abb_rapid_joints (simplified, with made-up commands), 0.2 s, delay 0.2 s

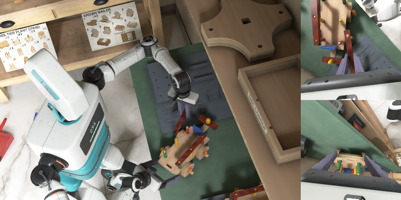R joints 87 41 -110 123 -132 32 -142, 420 22 61, 31 65 -70, -91 42 0, 110. L joints 82 58 -73 107 -91 101 -52, 442 289 132, 0 0 -100, -99 17 0, 19. Torso joints 288. Base. Camera 735 -601 1587, -27 52 -81, 95 30 -12
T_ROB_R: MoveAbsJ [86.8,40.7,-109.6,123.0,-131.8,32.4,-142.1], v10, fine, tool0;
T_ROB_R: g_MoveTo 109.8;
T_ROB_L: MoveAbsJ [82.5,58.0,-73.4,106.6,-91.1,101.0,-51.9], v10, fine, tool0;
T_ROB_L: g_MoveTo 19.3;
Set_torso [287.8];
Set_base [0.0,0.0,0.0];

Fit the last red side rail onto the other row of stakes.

T_ROB_R: MoveAbsJ [86.7,40.8,-109.6,123.1,-131.9,32.2,-142.1], v10, fine, tool0;
T_ROB_R: g_MoveTo 99.7;
T_ROB_L: MoveAbsJ [84.9,44.3,-73.2,107.2,-89.4,103.7,-49.2], v300, fine, tool0;
T_ROB_L: g_MoveTo 9.3;
Set_base [-0.1,0.1,0.0];
